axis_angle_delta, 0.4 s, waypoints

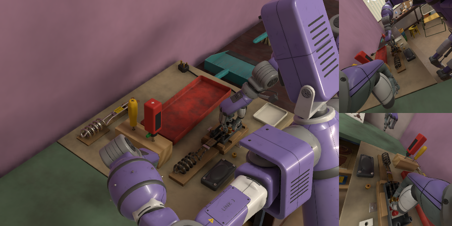R 406 -54 903, 0 0 -100, 44 90 0, 1, tips 14 36 124, 16 61 126, 7 44 72, -10 40 63. L 330 359 982, 0 0 -100, -36 93 0, 0, tips 21 -44 80, 17 -46 124, 6 -44 75, -10 -40 66. Base. Camera -335 856 1926, 58 -50 -64, -64 -77 2

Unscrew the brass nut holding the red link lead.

right position: -0.1 0.1 0.0; rotation: 0.00 0.01 1.00 31.6; gripper: 0.0; thumb: 0.3 1.1 -0.4; index: 0.3 -1.5 -0.5; middle: 0.0 0.0 -0.5; ring: 0.0 0.1 -0.5
left position: 0.0 0.0 0.0; rotation: -0.83 -0.48 -0.27 0.1; thumb: 0.0 0.0 -0.1; index: -0.1 -0.1 0.1; middle: 0.0 0.0 0.1; ring: 0.0 0.0 0.1
